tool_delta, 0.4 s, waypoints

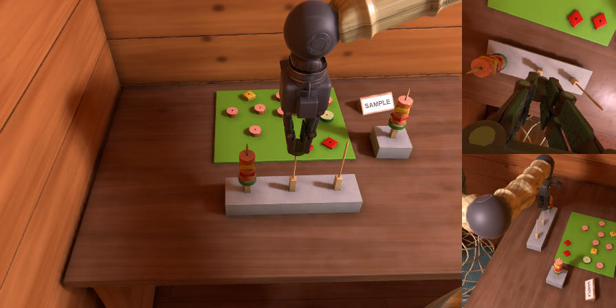R 112 527 547, -1 100 1, 100 1 0, 16. Base. Camera 725, -3 72 69, 100 4 0

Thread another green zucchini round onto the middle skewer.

R500501579500500500500 B500500500
